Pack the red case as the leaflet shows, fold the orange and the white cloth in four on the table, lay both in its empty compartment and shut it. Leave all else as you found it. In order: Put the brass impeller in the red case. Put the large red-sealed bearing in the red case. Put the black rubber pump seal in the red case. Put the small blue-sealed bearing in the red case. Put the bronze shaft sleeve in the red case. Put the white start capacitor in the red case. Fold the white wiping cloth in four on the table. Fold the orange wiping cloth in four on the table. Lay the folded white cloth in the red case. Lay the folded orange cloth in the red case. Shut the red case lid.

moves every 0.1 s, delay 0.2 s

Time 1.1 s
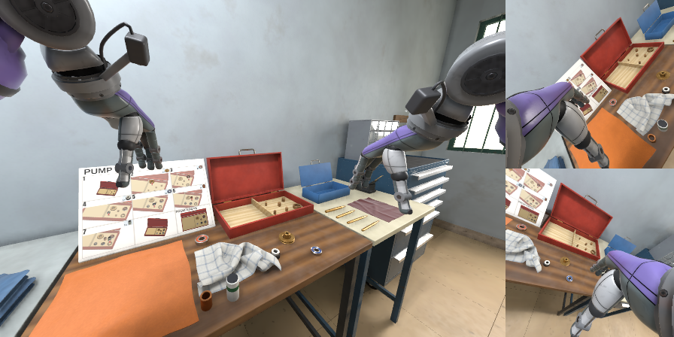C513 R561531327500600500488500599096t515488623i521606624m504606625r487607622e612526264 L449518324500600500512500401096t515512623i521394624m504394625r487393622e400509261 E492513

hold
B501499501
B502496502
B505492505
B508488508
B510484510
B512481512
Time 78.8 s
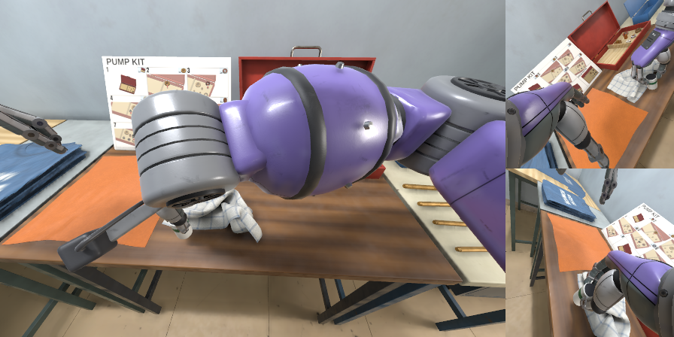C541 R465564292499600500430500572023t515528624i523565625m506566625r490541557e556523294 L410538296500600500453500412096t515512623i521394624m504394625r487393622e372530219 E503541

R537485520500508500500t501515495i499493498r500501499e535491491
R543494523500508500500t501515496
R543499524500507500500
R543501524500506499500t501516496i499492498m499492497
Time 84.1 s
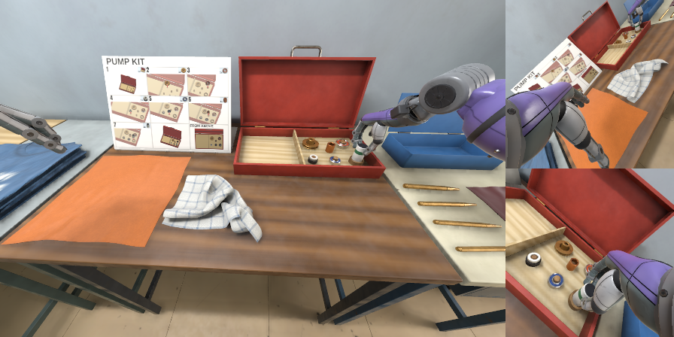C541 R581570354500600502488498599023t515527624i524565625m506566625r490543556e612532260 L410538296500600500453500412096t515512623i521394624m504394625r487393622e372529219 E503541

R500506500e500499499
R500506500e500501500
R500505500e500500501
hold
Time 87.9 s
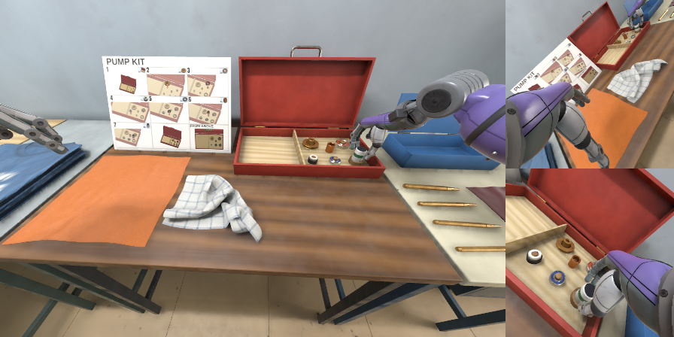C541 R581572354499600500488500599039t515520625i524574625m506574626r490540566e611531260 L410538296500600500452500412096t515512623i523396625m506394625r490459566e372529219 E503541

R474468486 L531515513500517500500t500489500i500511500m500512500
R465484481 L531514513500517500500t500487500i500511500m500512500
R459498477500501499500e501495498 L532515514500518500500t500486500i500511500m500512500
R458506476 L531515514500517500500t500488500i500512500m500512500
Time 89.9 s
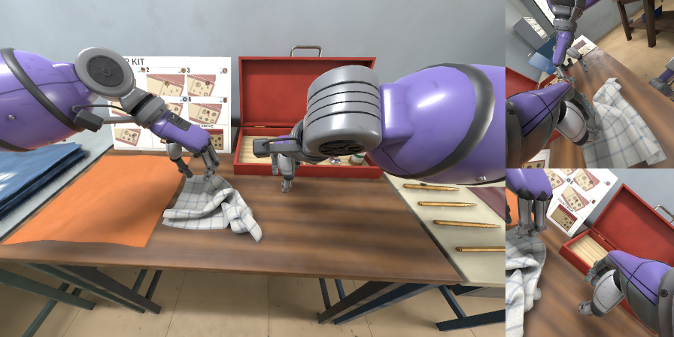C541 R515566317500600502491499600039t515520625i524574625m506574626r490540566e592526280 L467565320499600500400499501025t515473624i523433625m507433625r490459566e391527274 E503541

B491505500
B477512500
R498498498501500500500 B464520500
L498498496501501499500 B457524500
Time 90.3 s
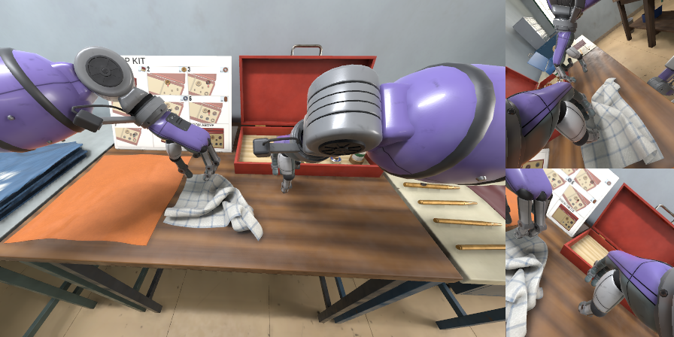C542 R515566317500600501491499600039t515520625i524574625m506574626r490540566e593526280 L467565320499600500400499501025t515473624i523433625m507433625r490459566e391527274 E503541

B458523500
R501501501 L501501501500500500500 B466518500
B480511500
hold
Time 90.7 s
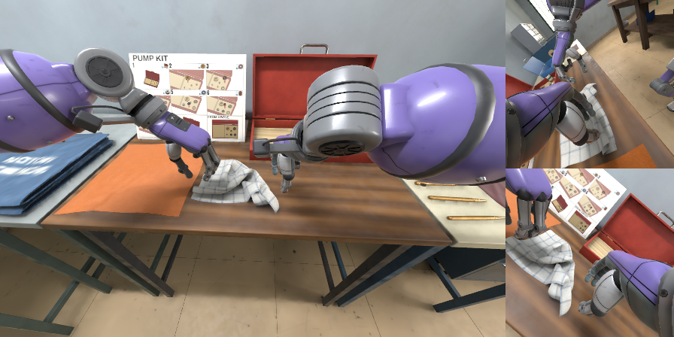C541 R515565317500600502491498600039t515520625i524574625m506574626r490540566e594526282 L468565320500600500400500502025t515473624i523433625m507433625r490459566e392527276 E503541

hold
hold
hold
hold
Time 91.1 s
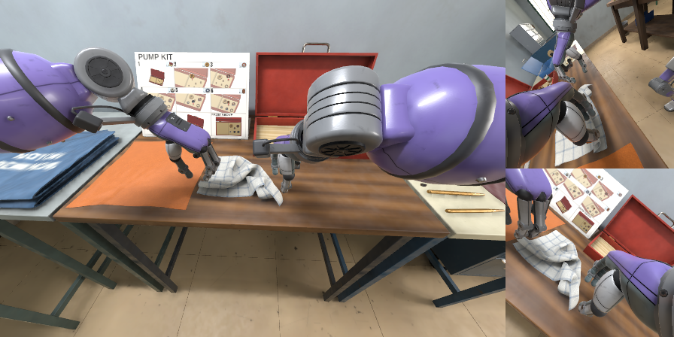C542 R515566317500600502491498600039t515520625i524574625m506574626r490540566e592526279 L467565320500600500400500502025t515473624i523433625m507433625r490459566e390527273 E503541

hold
hold
R500513500t500505500i500496500m500495500 L500510500
R499526500t500506500i500495500m500494500 L500519500
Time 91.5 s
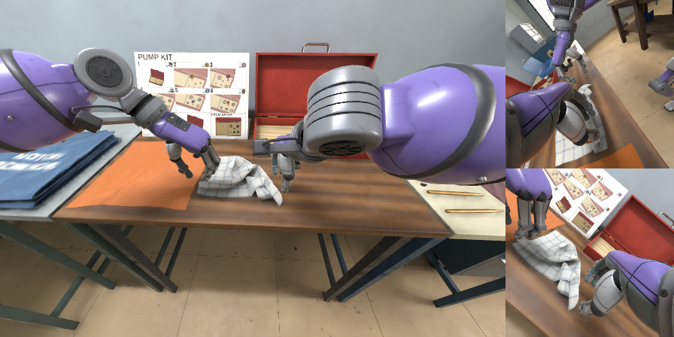C542 R515565317500600502491498600039t515520625i524574625m506574626r490540566e593526280 L467565320500600500400500502025t515473624i523433625m507433625r490459566e391527274 E503541

R499531500t500506500i500495500m500494500 L500524500
R499530500t500504499i500498500m500498499 L499524500
R499524499t501513497i499494499m500493498r500500498 L499523500
R500517500t500502500i500499500m500498500r500500501 L500521501
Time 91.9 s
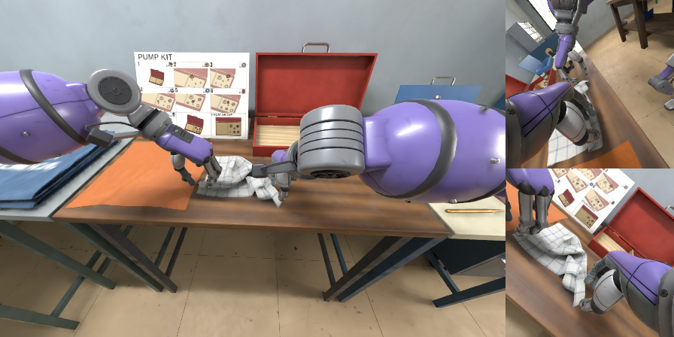C542 R515576317500600502491498600027t515526625i524568625m506568626r490540566e593531280 L468573320500600500400500502025t515473624i523433625m507433625r490459566e390530274 E503541

R500509500t501508498i499496499m500495499r500500499e502503499 L500517506
Rt499495502i500501501m500502501r500500501e501498500 L501511512
Rt499495501 L501506513
Rt499494501 L500502510
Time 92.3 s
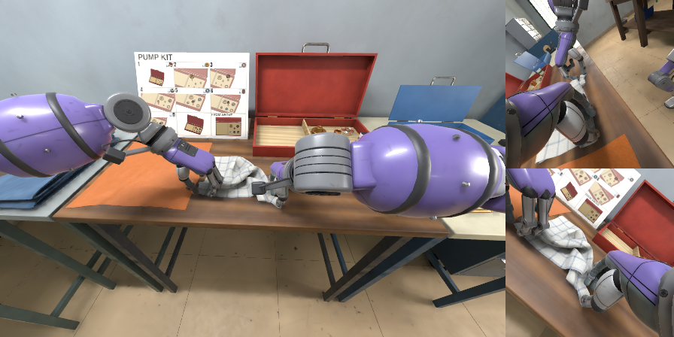C541 R515582317500600502491498600015t516533623i523565625m506563624r490540565e593536280 L467581322500600500400500502025t515473624i523433625m507433625r490459566e391534274 E503541

L500500506
hold
hold
hold
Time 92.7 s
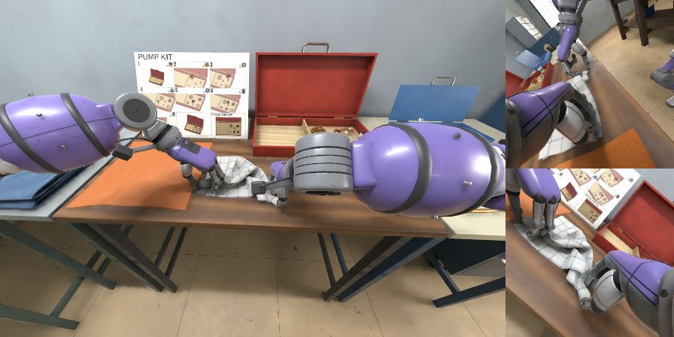C541 R515582317500600502491498600024t515527624i523566626m506566625r490540566e593535280 L468582326500600500400500502025t515473624i523433625m507433625r490459566e393534276 E503541

R500501500
R500503500 L500502500
R500504500 L500504500
R500504500 L500504500
R501504500 L500504500
Ri500500499 L500505500
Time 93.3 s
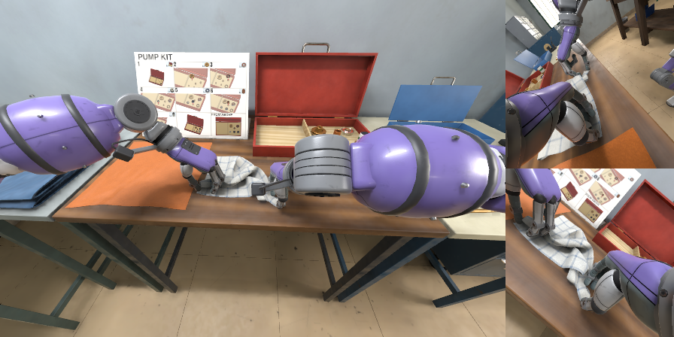C541 R515583317500600502491498600024t515527624i523566626m506566625r490540566e593536280 L468583326500600500400500502025t515473624i523433625m507433625r490459566e393535276 E503541

R501504500499501500500
Li501500501
Rt501500501i501501500
hold
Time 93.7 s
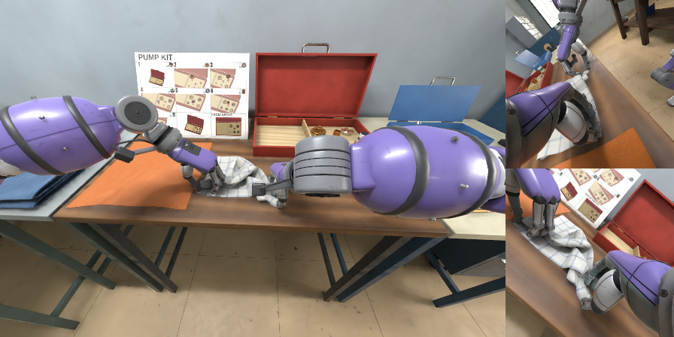C541 R515583317500600502491498600023t515528624i523566625m506566625r490540566e593536280 L468583326500600501400500502025t515473624i523434625m507434625r490459566e393535277 E503541

Rt501499501 Lt500499500
L499505500499500500500
R500504501
R500504501499500500500i499500501
L500505500i500499500
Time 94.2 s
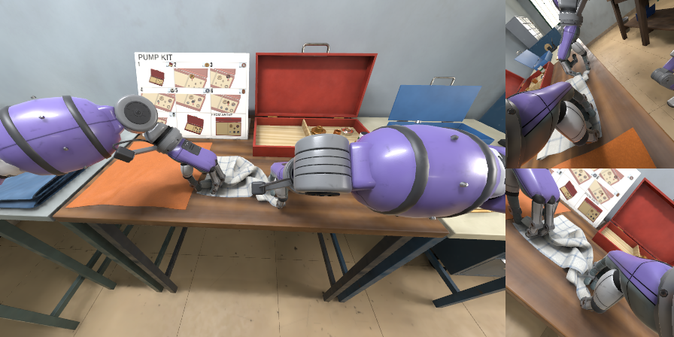C541 R515583317500600501491499600023t515528625i524567625m506566625r490540566e593536280 L468583326500600500400500501024t515473624i524434626m507433625r490459566e393535277 E503541

R500503500 L500504500
Rt501499500
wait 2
Rt500505500i500494500m500495500 Lt500495500i500505500m500504500
hold
R500504500t500506500i500493500m500495500 Lt500495500i500505500m500505500
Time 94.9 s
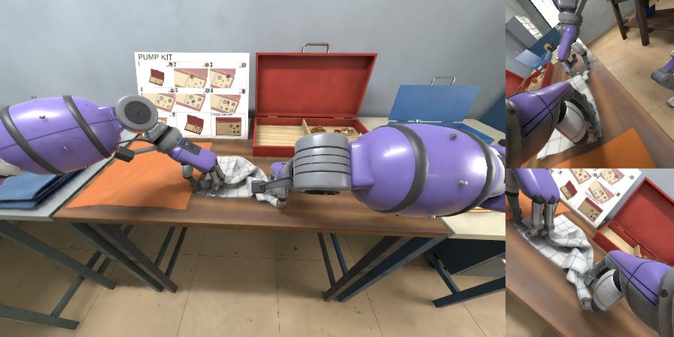C541 R515583317500600501491499600023t515527625i523566626m506566625r490540566e593536280 L468583326500600500400500501024t515473624i524434625m507433625r490459566e393535277 E503541

Rt500506500i500493500m500495500 Lt500495500i500505500m500505500
Rt500506500i500493500m500495500 Lt500495500i500505500m500505500
Rt500506500i500493500m500494500 Lt500495500i500506500m500505500
Rt500506500i500492499m500494500 Lt500495500i500506500m500505500
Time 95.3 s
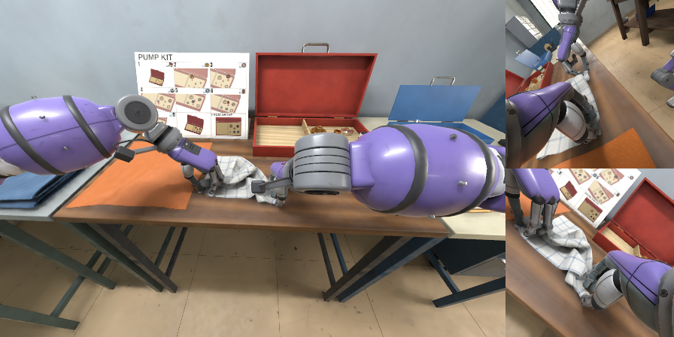C541 R515583317499600501492499600011t515533625i524559626m506560626r490540566e593536280 L468583326500600500400500501014t515468625i524440626m507439625r490459566e393535277 E503541

Rt500507499i500492498m500494499 Lt501495500i500506500m500505500
Rt500508499i500493498m500493499 Lt501494500i500506500m500505500
Rt500503499m500493499 Lt501494500i500506499m500505500
R501504500t500504499i499497499m500495499 L500505500t500493500i499505499m500505500
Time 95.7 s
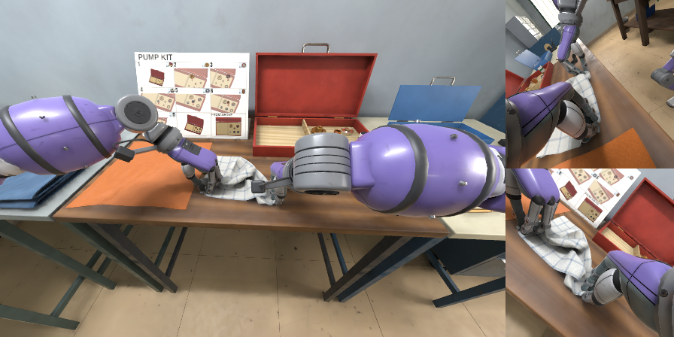C541 R515583317499600501492499600000t515538625i524551626m506554626r490540566e593536280 L468583326500600500400500501003t514463625i524447626m507445625r490459566e393535277 E503541

R501504500t501512496i497495498m499495497r500500499 L500505500t500498499m500506500
Rt501519494i497492497m499493496r500500497 Lt501489496i498505498m499505497r500500499
Rt502524492i496489496m499491495 L499505500t502482494i497508497m499508496r500500497
Rt502523492m499491495r500500497 L499504500t503476491i497510496m498509494
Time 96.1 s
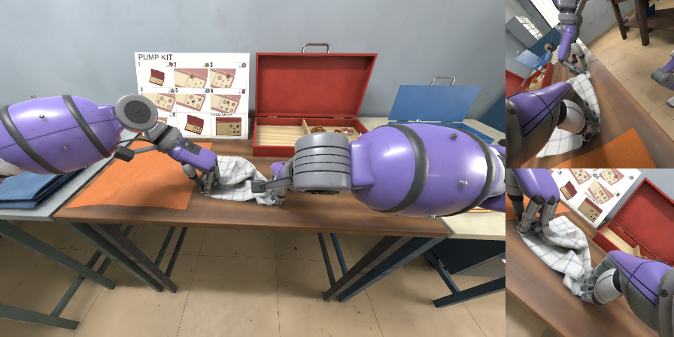C541 R515583317499600501491499600000t515537626i525550626m507551626r490540566e593536280 L468583326500600500400500502000t514462626i525450626m507449627r490459566e393535277 E503541

Rr500500497 Lr500500497
Lr500500497
Rr500500497
Lr500500497
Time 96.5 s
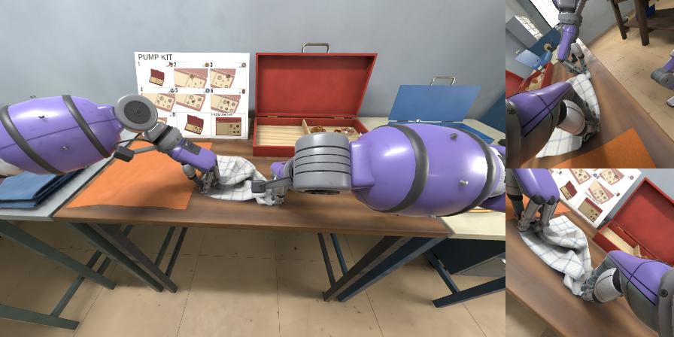C541 R515583317499600501491499600000t515539626i524550626m507551626r490540562e593536280 L468583326500600500400500502000t514461625i525452625m505450625r490459563e393535277 E503541

Rr500501497
Lr500499497
R501496500r500501498 L500496500r500499497
R500483500r500501499 L500483500
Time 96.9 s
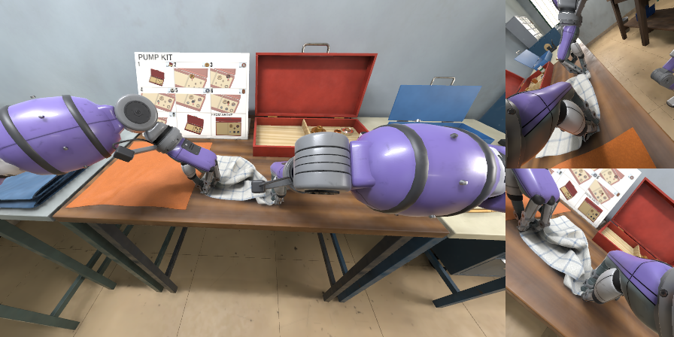C541 R515583317499600501491499600000t515539626i524550626m507551626r490540558e593536280 L468583326500600500400500502000t514460625i525452625m505450625r490459560e393535277 E503541

R500471501r500501499 L500472500r500499498
R500468500500499499500r500501499 L500468499
R500472500r500501499e499482501 L500471500r500499499
R500476500e498484501 L500476501
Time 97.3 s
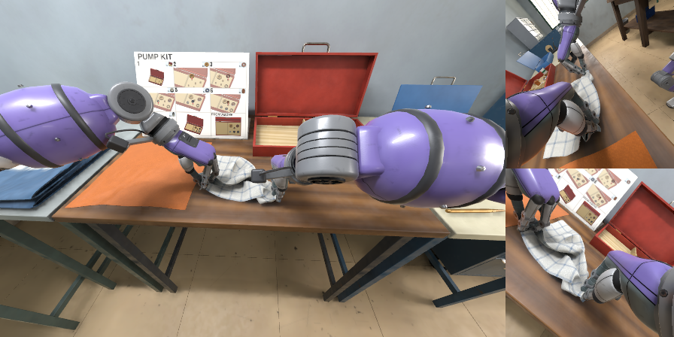C542 R515576317500600501492499600000t514541625i524550626m507549625r490542557e592532280 L468576326500600500400500502000t515460625i525452625m505450625r490458556e393533276 E503541

R499483500e498489501 L500484500
R499492500 L500493500
hold
hold
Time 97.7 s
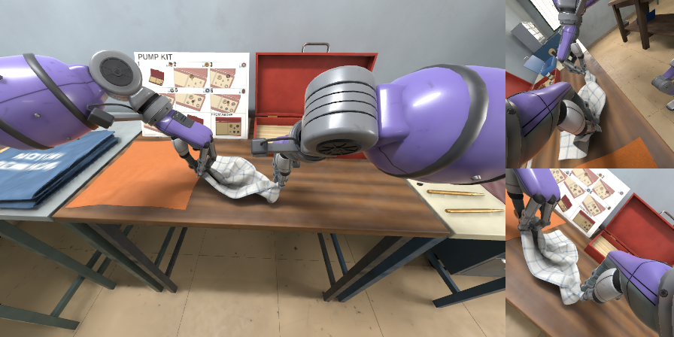C541 R515565317500600501491500600000t514541625i524550626m507549625r490543556e592526281 L467566326500600500400500502000t515460625i525452625m505450625r490457556e394529277 E503541

hold
hold
hold
R502492500501493500500 L501490497500494500500
R505483500501486500500 L501480495500489500500
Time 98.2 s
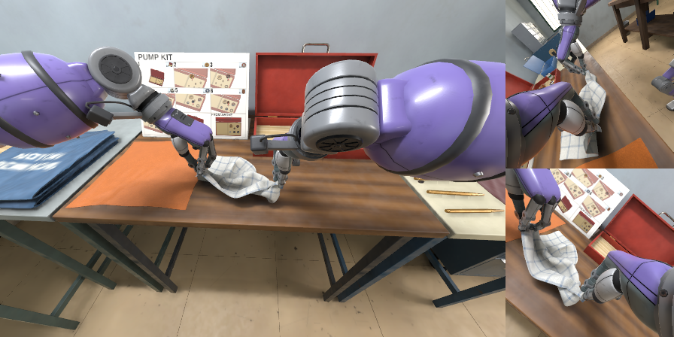C541 R515565317500600500491500600000t514541625i524550626m507549625r490543556e592526281 L468565326500600500400500502000t515460625i525452625m505450625r490457556e394529277 E503541

R506479499500484500500 L501475494500487500500e493487492
R505479500499483500500 L501475495500486500500e494484492
R505479501499483500500 L501476495500486500500
R505479500500484500500 L501475495500486500500
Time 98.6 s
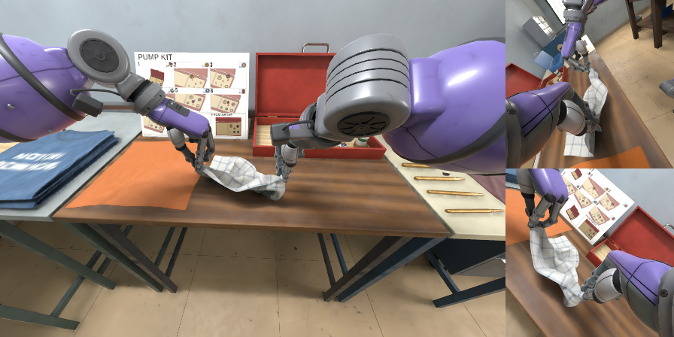C541 R516559317501600501474499597000t514541625i524550626m507549625r490543556e596524277 L468558324500600500401500488000t515460625i525452625m505450625r490457556e392525275 E503541

R505481499500484500500 L501476495500486500500
R505479500500483501500 L501475495500486500500
R505479500500483501500 L502476494500487500500
R506480500500484500500 L502475493500487500500
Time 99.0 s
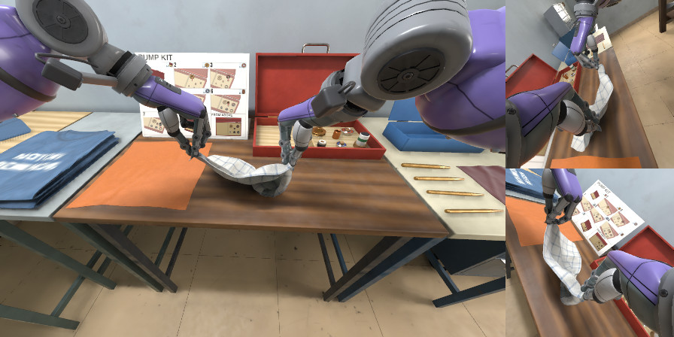C541 R518550317501600501451500587000t514541625i524550625m507549625r490543556e600522273 L468548322500600500406500467000t515460625i525452625m505450625r490457555e390520272 E503541

R505480499500484500500 L502474492500490500500
R505479497499484500500 L503472491500495500500
R506476495499486499500 L504472490e504485500
R507471492500489500500e500487497 L505471488500502500500e505484500
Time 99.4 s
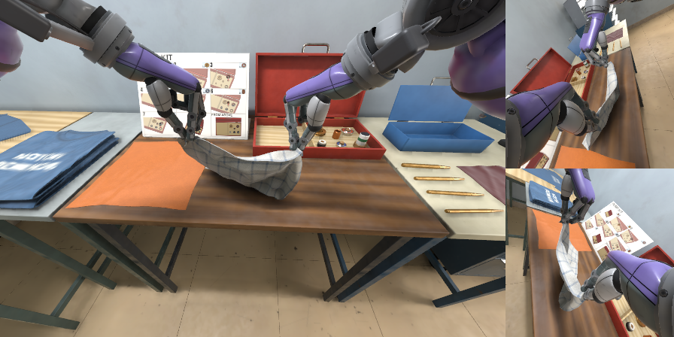C541 R521541317500600501430499572000t514541625i524549625m507549625r490543556e602521271 L469536319500600500413500450000t515459625i525452625m505450625r490457555e390515271 E503541

R507466488500493500500 L505470487500504500500
R508465486500496500500 L505470487500504500500
R508465485500496500500 L505471487500503500500
R508466485500496500500 L505473487500503500500
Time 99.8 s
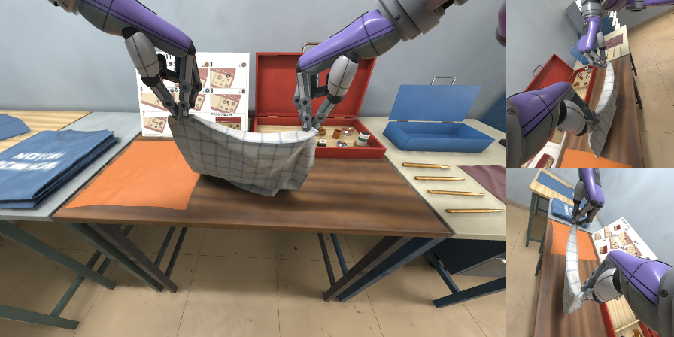C541 R524528313500600501419499559000t514541625i524549625m507549625r490543556e602516270 L471523314500600500413500451000t515459625i525452625m505450625r490457555e392508271 E503541

R507468485499496500500 L505475488500503500500e509493507
R506472487499497499500 L504478491500503500500
R505478490500498499500 L503484493499502500500
R504483493500498500500 L502487494
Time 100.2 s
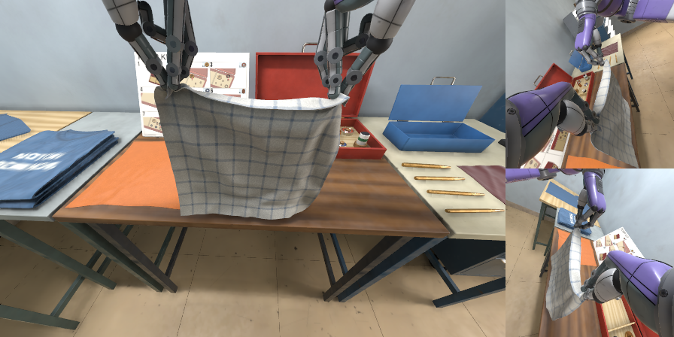C541 R527513306499600501416499554000t514541625i524549625m507549625r490543556e602510269 L473511308500600501410500456000t515459625i525452625m505450625r490457555e395504273 E503541

R502491496 L501493497500501500500
hold
hold
L500500500
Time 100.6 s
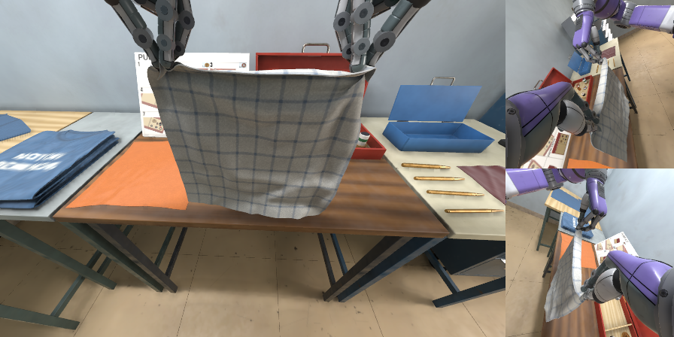C541 R529506303500600501414500552000t513541625i524549625m507549625r490543556e601506268 L474506306500600500409500458000t515459625i525452625m505450625r490457555e397502274 E503541

hold
hold
hold
hold
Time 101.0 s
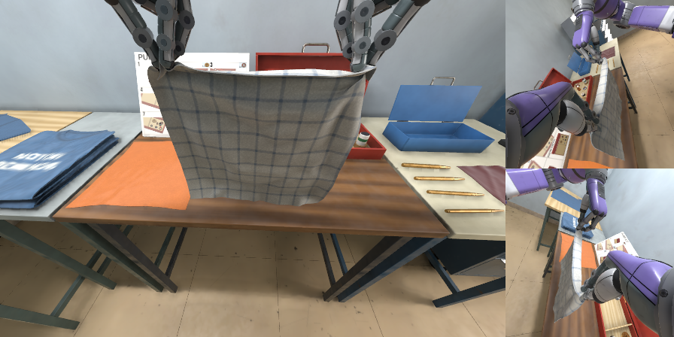C541 R529506303500600501414500552000t513541625i524549625m507549625r490543556e601506268 L474506306500600500409500458000t515459625i525452625m505450625r490457555e397502274 E503541

hold
hold
hold
hold
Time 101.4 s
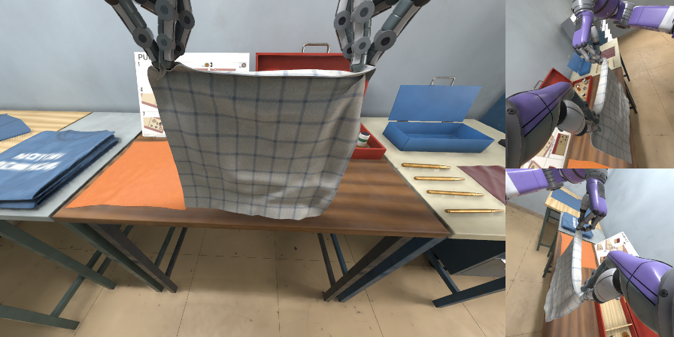C541 R529506303500600500414500552000t513541625i524549625m507549625r490543556e601506268 L474506306500600500409500458000t515459625i525452625m505450625r490457555e397502274 E503541

hold
hold
hold
hold
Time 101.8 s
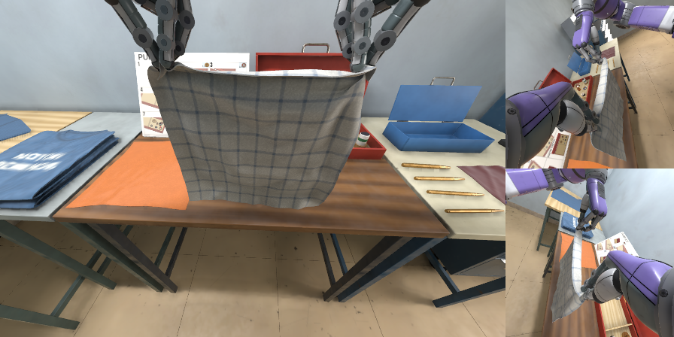C541 R529506303500600500414500552000t513541625i524549625m507549625r490543556e601506268 L474506306500600500409500458000t515459625i525452625m505450625r490457555e397502274 E503541

hold
hold
hold
hold
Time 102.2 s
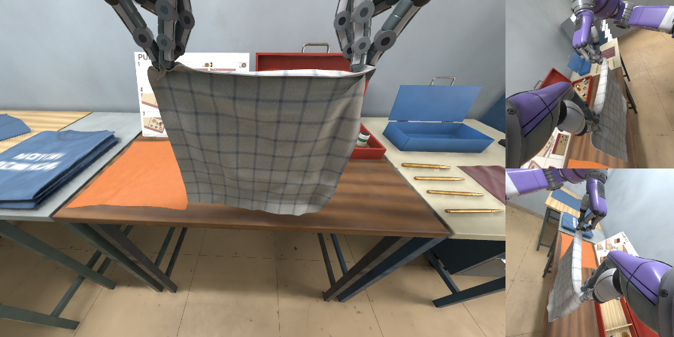C541 R529506303500600500414500552000t513541625i524549625m507549625r490543556e601506268 L474506306500600500409500458000t515459625i525452625m505450625r490457555e397502274 E503541

hold
hold
hold
hold
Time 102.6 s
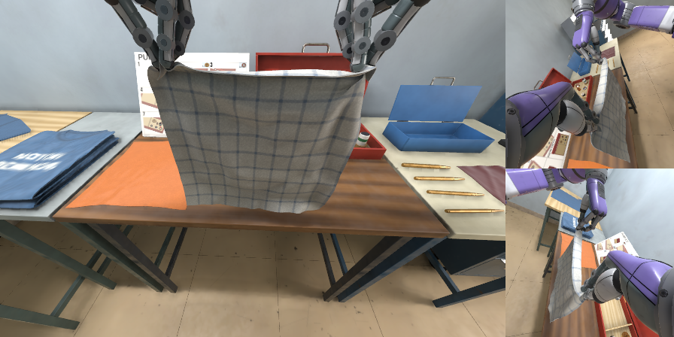C541 R529506303500600500414500552000t513541625i524549625m507549625r490543556e601506268 L474506306500600500409500458000t515459625i525452625m505450625r490457555e397502274 E503541

hold
hold
hold
hold
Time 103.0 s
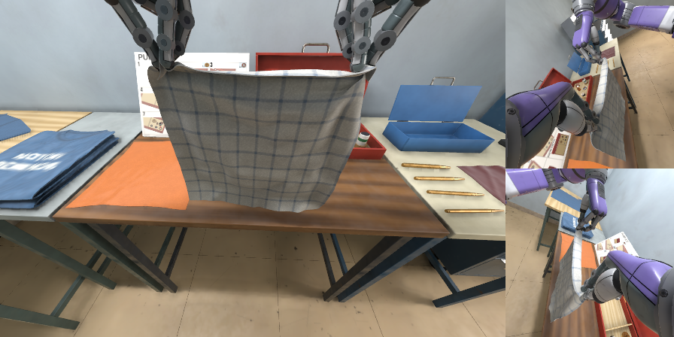C541 R529506303500600500414500552000t513541625i524549625m507549625r490543556e601506268 L474506306500600500409500458000t515459625i525452625m505450625r490457555e397502274 E503541

hold
hold
hold
hold
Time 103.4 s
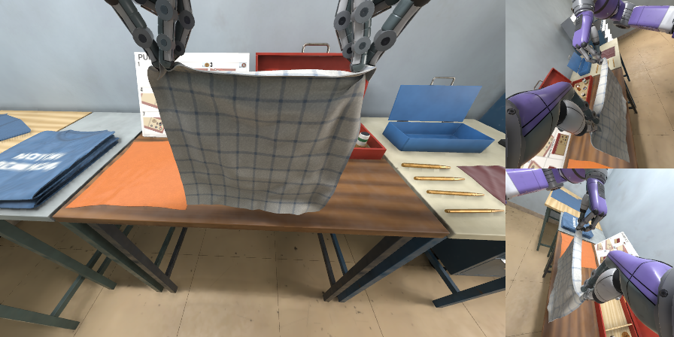C541 R529506303500600500414500552000t513541625i524549625m507549625r490543556e601506268 L474506306500600500409500458000t515459625i525452625m505450625r490457555e397502274 E503541

hold
hold
hold
hold
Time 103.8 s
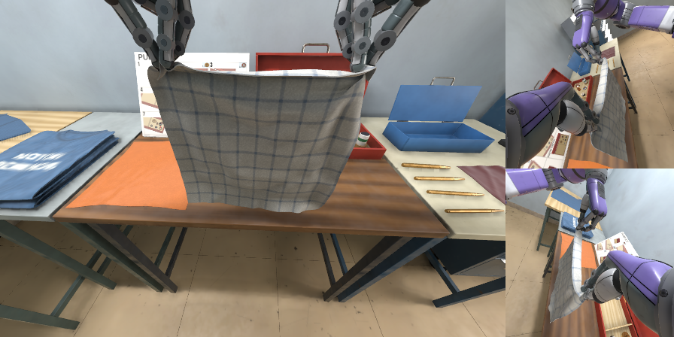C541 R529506303500600500414500552000t513541625i524549625m507549625r490543556e601506268 L474506306500600500409500458000t515459625i525452625m505450625r490457555e397502274 E503541

R504516502 L503516502
R507532506e513518493 L505532506500499500500
R507536514e510517495 L505536515
R505532522 L504532523
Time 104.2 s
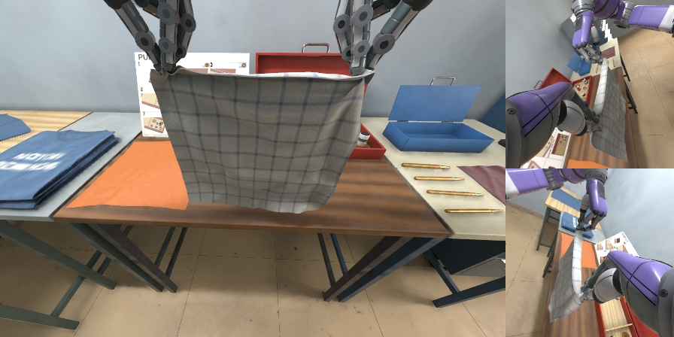C541 R529508303500600501414500552000t513541625i524549625m507549625r490543556e602508268 L475508306500600500409500458000t515459625i525452625m505450625r490457555e397503274 E503541

R503526529500499500500 L502526528
R502524533 L501523532
R501523534500500500500 L501522534e508508510
R502522533 L501523534e508509510
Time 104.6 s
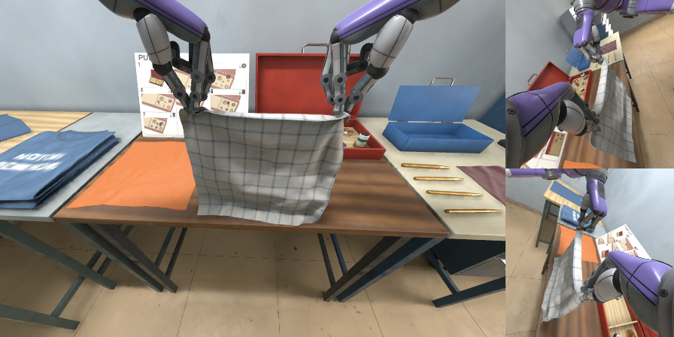C541 R532523312500600500414500551000t513542625i524549625m507549625r490543556e604516268 L476523315500600500410500457000t515459625i525452625m505450625r490457555e397510277 E503541

R502521533 L501522533e509510511
R501522534 L501522534e511510512
R501523533e490507510 L501522533e511508512
R501523533 L502522533
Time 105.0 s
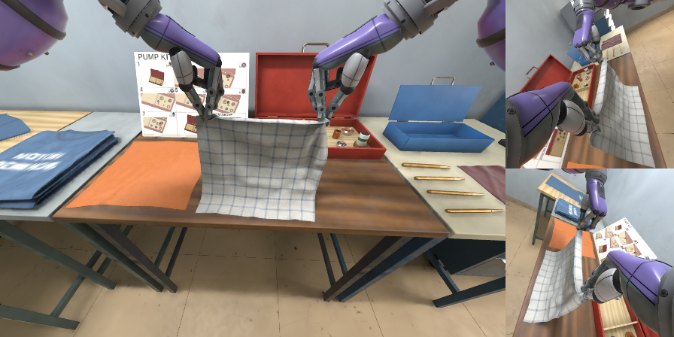C541 R532533329500600500414500551000t513542625i524549625m507549625r490543556e599521274 L477533332500600499410500457000t515459625i525452625m505450625r490457555e402515283 E503541

R502521533 L502521533
R502523533 L501523533
R501523533 L501523533
R501523531 L501524532
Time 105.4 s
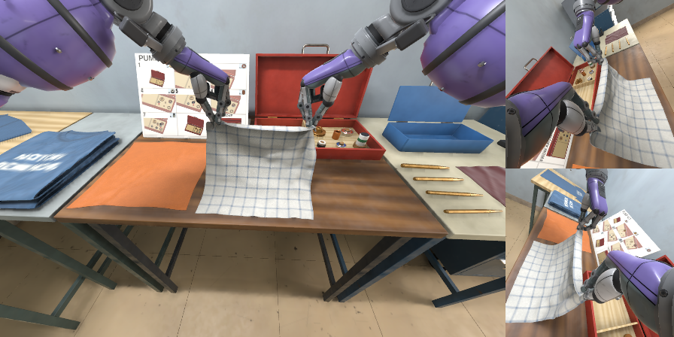C541 R533543342500600500414500551000t513542625i524549625m507549625r490543556e595525278 L478543345500600499410500457000t515459625i525452625m505450625r490457555e407519287 E503541

R501525525 L501525526
R501527520 L500527519
R500525512 L500524511e504508503
R500519505e500506501 L500519505
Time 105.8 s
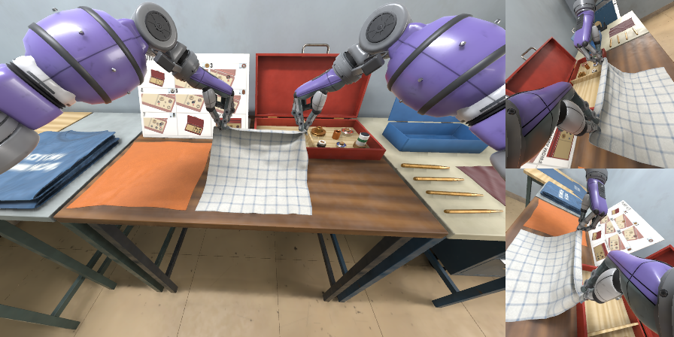C542 R534553355500600500414500551000t513542625i524549625m507549625r490543556e587529283 L478553358500600499409500457000t515459625i525452625m505450625r490457555e415524293 E503541

R500510501 L500509502
hold
hold
hold
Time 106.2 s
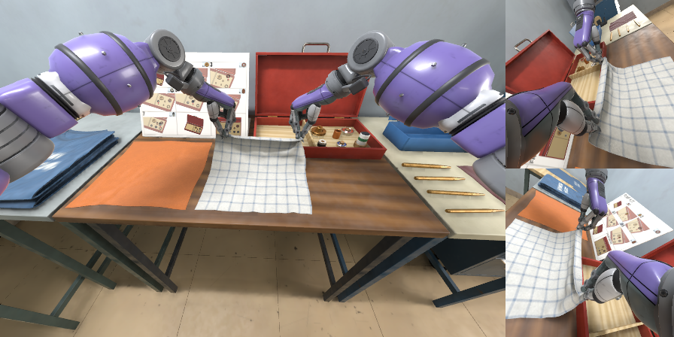C542 R534561359500600500414500551000t513542625i524549625m507549625r490543556e586531284 L478561361500600500410500457000t515459625i525452625m505450625r490457555e416526293 E503541

hold
L500500500
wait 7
R499501485503499500500 L498502484504501500500
R497503469506499499500 L496504469507502500500
R496504462508499499500 L495504462508502500500
R496507462508498500500 L496506462508502500500
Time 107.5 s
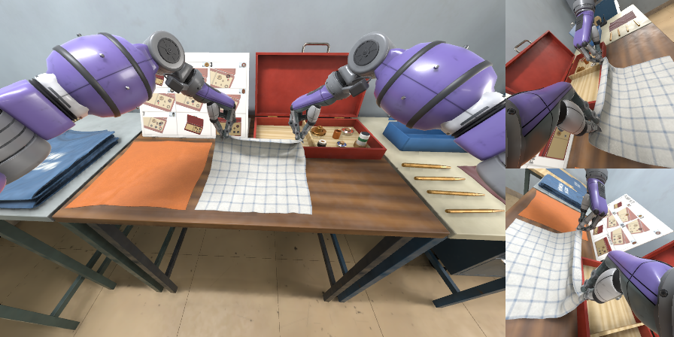C542 R533561356500600502414499551000t513542625i524549625m507549625r490543556e589532282 L478561359500600502409501458000t515459625i525452625m505450625r490457555e413527291 E503541

R497510463508498500500 L496511462507502500500e469503475
R497512463508498499500e525503474 L497513463507502500500
R497514463508498499500 L497515464508502500500
R498516465508498500500 L498517466508502500500
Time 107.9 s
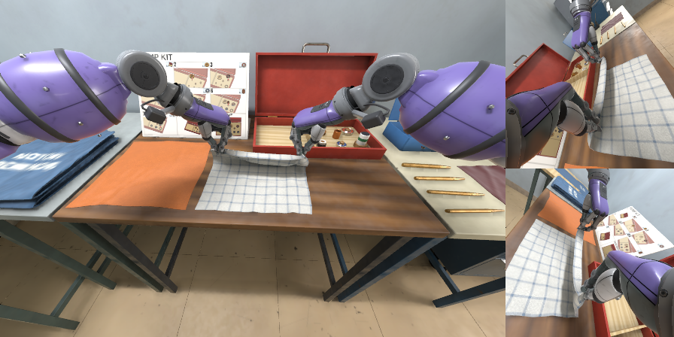C541 R532564340501599515413494549000t513542625i524549625m507549625r490543556e602536271 L476564343500599515408506461000t515459625i525452625m505450625r490457555e398529281 E503541

R498520467507497500500 L498520467508502500500
R498520469507497499500 L498520469508503500500
R498520473507498499500 L498520473507502500500t502480492
R499518479506499500500 L499519478505502500500
